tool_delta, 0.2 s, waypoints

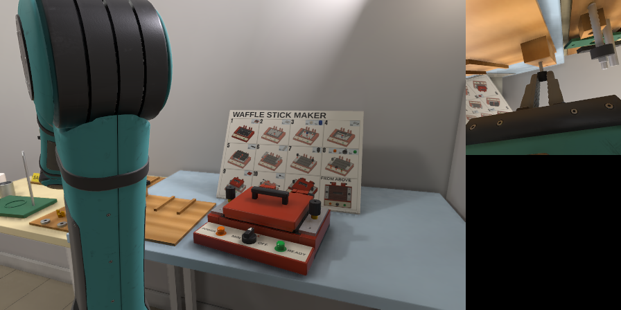R -344 308 865, 40 49 78, -89 0 46, 14. Camera 368, -1 24 97, 100 2 0

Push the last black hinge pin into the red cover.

R500499500500500500486
